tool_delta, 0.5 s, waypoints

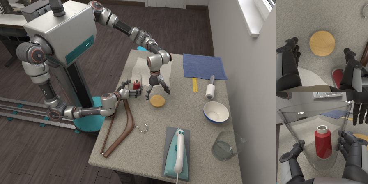R -42 865 782, 70 21 68, 70 0 -72, 93, tips 0 -59 145, 23 50 146, 0 51 146, -23 51 146. L 106 866 709, 12 95 -28, -92 0 -40, 126, tips 0 73 145, 23 -72 147, 0 -72 147, -23 -72 147. Camera 944, -2 76 64, 100 3 0

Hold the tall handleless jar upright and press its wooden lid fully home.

R500500500500500500485t500528500i500484499m500482499r500483499 L495500545500490500474t500485500i500514500m500515500r500515500
